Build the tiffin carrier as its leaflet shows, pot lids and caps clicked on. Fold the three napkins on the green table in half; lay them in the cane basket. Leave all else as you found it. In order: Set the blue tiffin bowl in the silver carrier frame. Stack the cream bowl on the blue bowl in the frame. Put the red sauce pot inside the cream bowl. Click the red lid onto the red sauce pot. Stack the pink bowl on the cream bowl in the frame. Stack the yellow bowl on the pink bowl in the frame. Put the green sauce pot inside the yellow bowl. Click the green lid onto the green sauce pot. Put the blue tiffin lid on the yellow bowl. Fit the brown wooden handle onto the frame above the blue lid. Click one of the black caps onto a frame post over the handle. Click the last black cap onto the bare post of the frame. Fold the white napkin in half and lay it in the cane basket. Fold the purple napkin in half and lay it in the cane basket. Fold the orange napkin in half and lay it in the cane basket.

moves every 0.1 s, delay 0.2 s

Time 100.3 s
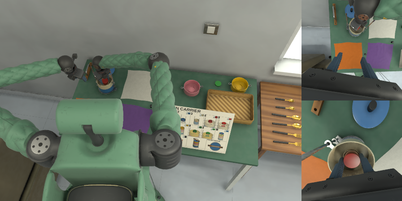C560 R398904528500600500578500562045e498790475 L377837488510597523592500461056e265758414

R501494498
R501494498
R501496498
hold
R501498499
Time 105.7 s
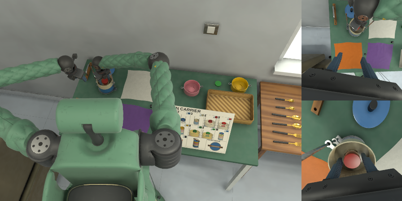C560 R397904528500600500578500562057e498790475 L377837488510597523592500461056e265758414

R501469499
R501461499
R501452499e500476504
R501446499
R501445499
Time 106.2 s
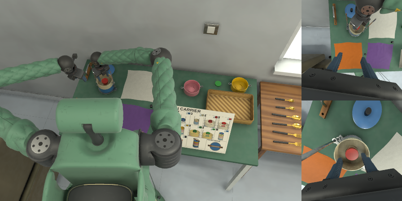C560 R397891528500600500578500562057e501783476 L377837488510597523592500461056e265758414

R501444499
R503445499
R508447499500499500500
R525462500500496500500
R542478501499493500500
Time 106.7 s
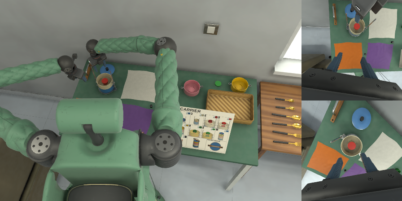C560 R398862528500600500578500562057e507765477 L377837488510597523592500461056e265758414

R553490501499491500500e539496496
R556495501500491500500e539498495
R554499501500491500500e537503494
R553500501500491500500e536505493
R554499501500491500500e537502491
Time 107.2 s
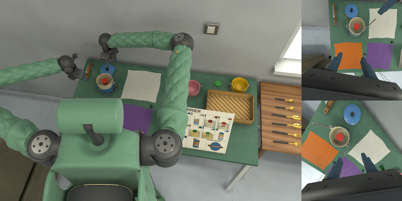C560 R422854529500600500569500573057e528756475 L377837488509597523592500461056e265758414

R556498501500491500500
R555498501500491500500
R555498501500491499500
R555499501500491499500
R555500501500490500500
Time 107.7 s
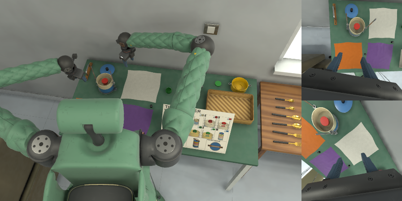C560 R450854529500600500555500583057e552755468 L377837488510597523592500461056e265759413

R556503501499491500500e531504485
R554506500499491500500
R552509500500491500500
R554512500500492500500
R553513500500492500500e522509486
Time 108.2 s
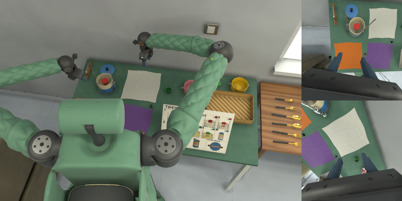C560 R479856530500600500540501592057e572755458 L377837488510597523592500461056e265759413

R554513500500491499500
R553511500501491499500
R553512499500492500500
R553513499500492500500
R554512500500492500500e517510486
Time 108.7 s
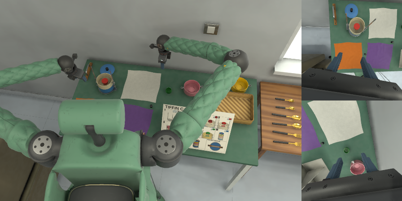C560 R507863530500600500525500597057e589758447 L377837488510597523592500461056e265759413

R553512500500491500500e515508487
R553513500500491500500e514508487
R551516499500492500500
R548517500501492500500
R538529499501493499500
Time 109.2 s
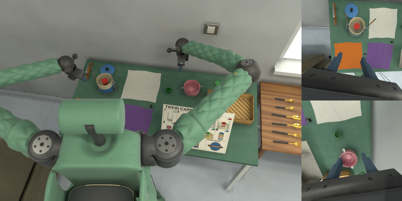C560 R535871530500600499509501600057e601762435 L377837488509597523592500461056e265759413

R525540499500495499500
R516543499500496500500e488524512
R510539499
R506529499500498499500
R504520498
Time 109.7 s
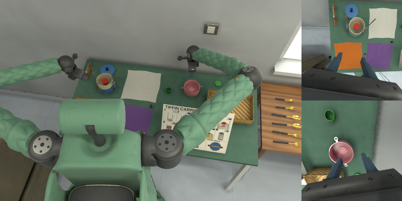C560 R551888530500600499499501600057e604770432 L377837488509597523592500461056e265759413

R501509498
R500501498501500500500
hold
hold
hold
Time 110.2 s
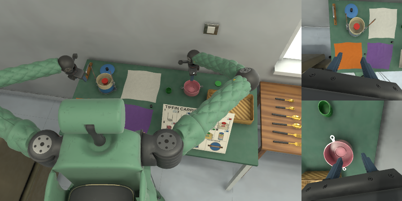C560 R553898529500600500497500600057e603775433 L377837488509597523592500461056e265759413

hold
R499499499
R499499499
R499499499
hold
R500498499
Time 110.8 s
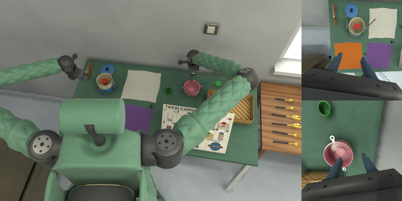C560 R552898530500600500497500600057e602775433 L377837488509597523592500461056e265759413

hold
R500502499500500500475
R501508499
R502516500500499500500
R503523500500498500500
R503528500500498500500
R501529499e484520511
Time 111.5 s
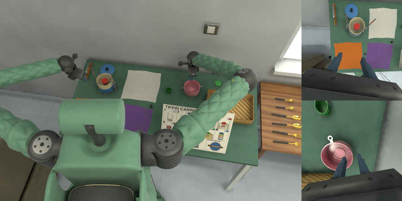C560 R553903530500600500496500600032e601777434 L377837488509597523592500461056e265759413

R500525499e484518511
R500519499e486516509
R500511499e489513507
R500504499e491508506
hold
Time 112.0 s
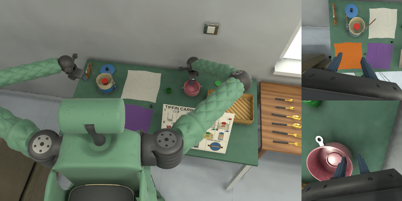C560 R553917530500600499495501600032e597785437 L377837488509597523592500461056e265758413

hold
hold
R500498499500500500468
hold
hold
hold
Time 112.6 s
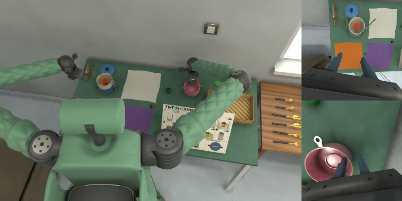C560 R553917530500600500495500600032e596786437 L377837488509597523592500461056e265758413

hold
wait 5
R500498498
hold
hold
hold
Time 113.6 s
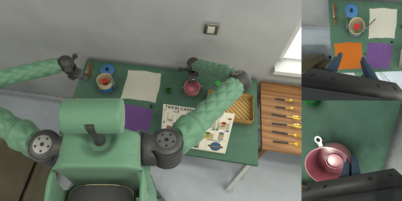C560 R553917530500600500495500600003e596786437 L377837488509597523592500461056e265758413

R501490499
R501481499
R500470499
R498462498
R495453499
R488451499500501500500e501479502
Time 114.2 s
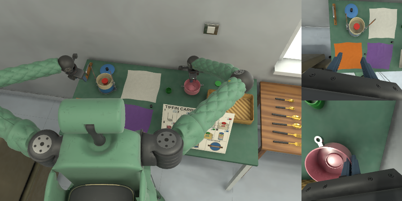C560 R554911530500600500495500600003e599782435 L377837488509597523592500461056e265758413

R474459500500502500500e493482509
R461467500499503500500
R454474500499504500500
R452474501500504500500
R451473500500504500500
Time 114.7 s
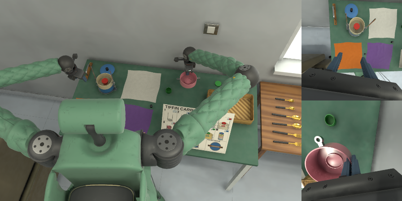C560 R543889530500600500498500600003e601771435 L377837488509597523592500461056e265758413

R454474500500504500500e476492522
R452473500500504500500e473492524
R453473500500504500500e472493523
R454475500499504501500e472494522 Le503500506
R453474500500505501500
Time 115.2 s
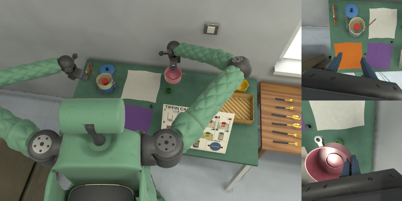C560 R518876532500600500505500600003e592765444 L377837488510597523592500461056e265759413

R454477499500505500500
R453472500500504500500
R454473500499504500500
R453474500500504500500e464493522
R453477500500504500500e463493521
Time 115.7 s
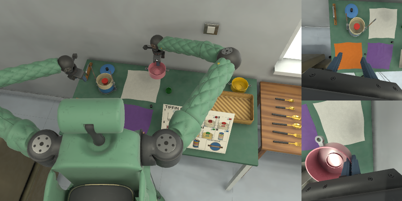C560 R493863533500600500514500599003e580759453 L377837488510597523592500461056e265758413

R453480501500503501500e461497521
R451485502500503501500
R449492502500503500500
R448498503500503500500
R448499503500503500500
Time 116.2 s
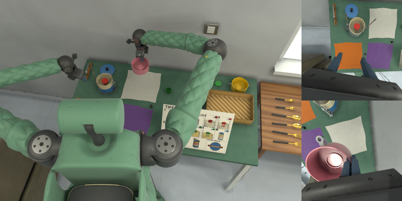C560 R466853534500600500520500598003e563754463 L377837488510597523592500461056e265759413

R450498503e450507517
R448497503500502501500
R449497503500503501500
R448498502500503500500
R450499503501502500500
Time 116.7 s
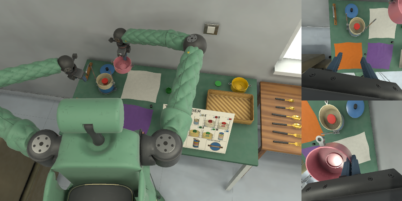C560 R438853537500600499525501597003e540756472 L377837488510597523592500461056e265759413

R450499503501502500500
R449501503500503500500
R455507503
R471520501
R487530499501501501500e472526500
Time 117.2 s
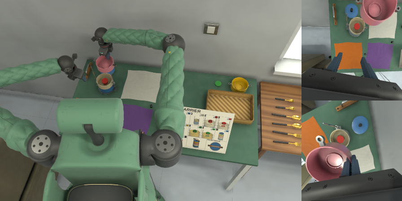C560 R410853540501600499530500595003e514760477 L377837488510597523592500461056e265759413

R499528499e483522499
R502520499
R502509499
hold
hold
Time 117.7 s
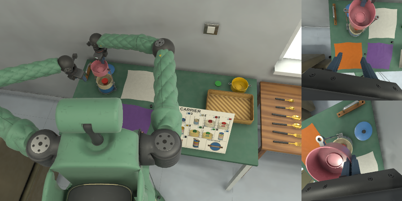C560 R401866541500600500532500595003e505768477 L377837488510597523592500461056e265758414

hold
hold
R503498499
R503498499499500500500
hold
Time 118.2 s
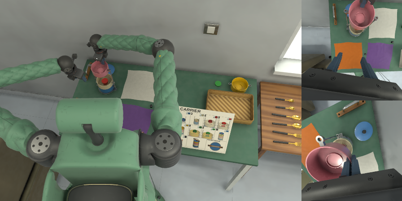C560 R401867541500600500531500595003e504769477 L377837488510597523592500461056e265758413

R501498498
hold
hold
R501498498500499500500
hold
R501499498500498500500
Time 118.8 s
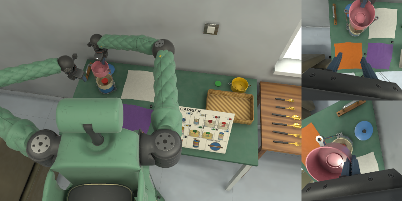C560 R402867541500600499531501595003e504769477 L377837488510597523592500461056e265758414

hold
hold
hold
R501499499
R501500499
R501502499
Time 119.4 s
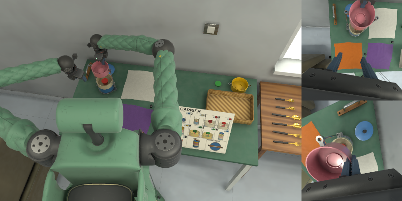C560 R402868541501600499529500596003e504769477 L377837488510597523592500461056e265758414

R501503498
R501504498
R501504499
R501504499
R501503499
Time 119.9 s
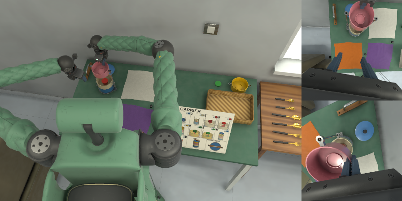C560 R402870540501600499529500596003e504770477 L377837488510597523592500461056e265758414

R502502499
hold
R501499499
hold
hold
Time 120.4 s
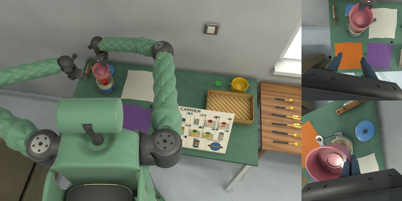C560 R402872541501600499529500596003e503772477 L377837488510597523592500461056e265758414

hold
R502503499
R502510499
R501518498
R501524498
R501526499
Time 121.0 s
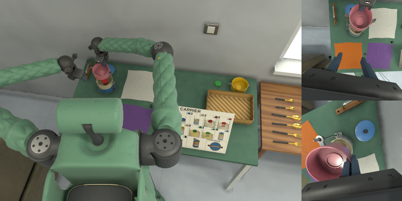C560 R402875541501600499529500596003e503774477 L377837488510597523592500461056e265758414

R502525499
R501521498
R501513499
R501505499
hold
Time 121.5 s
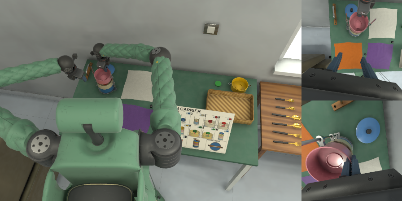C560 R402889541501600499529501596003e500782476 L377837488510597523592500461056e265758414

hold
R502498499
R502500499
R501501499
R501502499
R501502499
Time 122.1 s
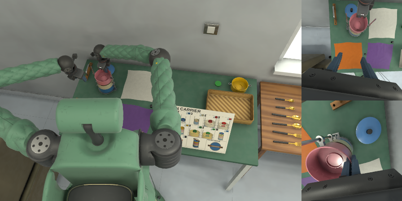C560 R402891541500600499529500596003e499784476 L377837488510597523592500461056e265758414

R501502498
R501500498
R501500499
hold
hold
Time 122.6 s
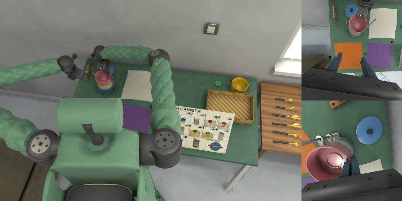C560 R402893541501600499529500596003e499785476 L377837488510597523592500461056e265758414

hold
R501498498500500500523
hold
hold
hold
hold
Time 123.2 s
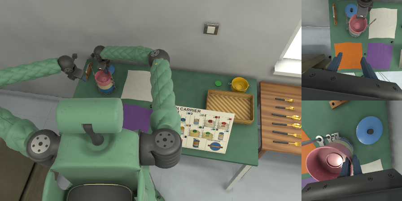C560 R402893541501600499529500596020e498785475 L377837488510597523592500461056e265758414

hold
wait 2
R501490499501500500496
R501481499
R502469499
R501461498
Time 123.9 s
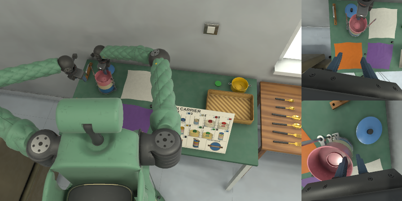C560 R402891541501600500529500596026e499785476 L377837488510597523592500461056e265758414

R501452499
R501448499
R505445498e503475502
R511450497e507475501
R526463496499501500500e519482500 Le502501504
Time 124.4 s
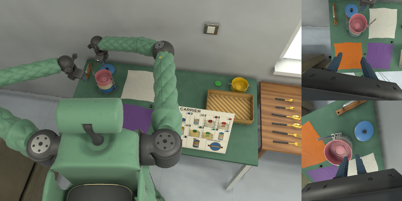C560 R402868541501600500529499596022e504772477 L377837488510597523592500461056e265758414

R543479495499503500500
R552492493500503500500
R555497493500503500500
R554499493499503500500
R553499493500503500500
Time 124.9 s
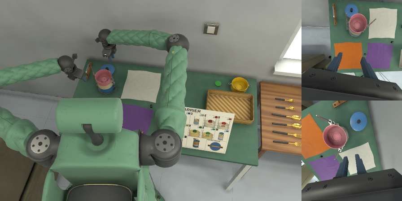C560 R421855538501600500532499595022e522759476 L377837488510597523592500461056e265758414

R554498492500503500500e539498490
R555498492500503500500
R554498492500503500500
R554498493500503500500
R555499493499504500500
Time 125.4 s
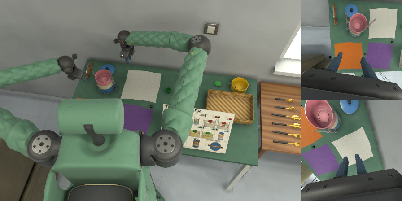C560 R449855534500600500538500593022e548756470 L377837488510597523592500461056e265759413

R554499493499504500500e533502485
R555499493500503500500e534501483
R553500492500503500500e531501483
R554502491500503500500
R554503492500503500500
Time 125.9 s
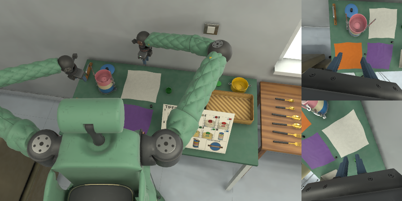C560 R478855531500600500543500590022e571754459 L377837488510597523592500461056e265758413

R555503492500503500500
R554505492500503500500e527506480
R553506492500503500500e525505480
R553505492500503500500e523504480
R553505491500503500500
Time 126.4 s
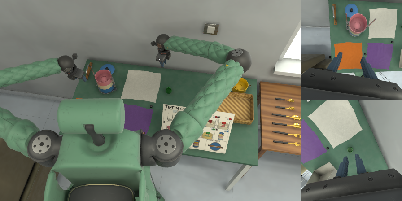C560 R507858526500600500549500587022e590755445 L377837488510597523592500461056e265759413

R553504492500503500500
R554505491500503499500
R554506491500503499500e517505482
R554506492500503500500
R553505492500503500500
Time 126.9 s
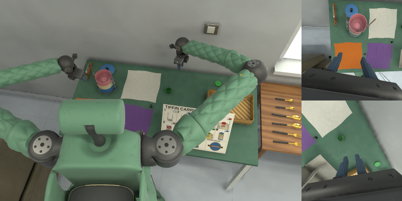C560 R535861522500600500553500585022e606757430 L377837488510597523592500461056e265759413

R552507491499503500500
R553504492500503500500
R553504492500503500500e511504483
R553504491500503499500e510502484
R553504492500503499500e509504485
